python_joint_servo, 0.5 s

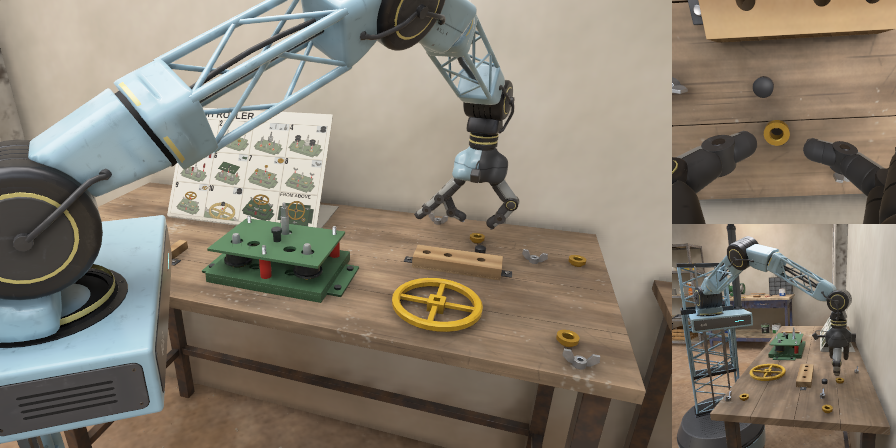R joints -13 61 27 65 -27 60 -99, 827 380 54, 0 0 -100, -76 65 0, 45, tips 0 -39 164, 30 121 160, 0 29 160, -30 120 161. Torso joints 497. Base. Camera 244 -537 510, 24 88 -40, 96 -27 -1
arm.servo_j([-0.226, 1.059, 0.467, 1.133, -0.468, 1.053, -1.719])
arm.gripper.move(0.045)
arm.move_thumb(0.000, -0.039, 0.164)
arm.move_index(0.030, 0.121, 0.160)
arm.move_middle(0.000, 0.029, 0.160)
arm.move_ring(-0.030, 0.120, 0.161)
torso.move(0.497)
base.move(0.000, 0.000, 0.000)

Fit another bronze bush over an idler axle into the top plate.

arm.servo_j([-0.235, 1.099, 0.458, 1.082, -0.477, 1.050, -1.732])
arm.gripper.move(0.041)
arm.move_thumb(0.000, -0.035, 0.158)
arm.move_index(0.030, 0.124, 0.157)
arm.move_middle(0.000, 0.028, 0.160)
arm.move_ring(-0.030, 0.125, 0.157)
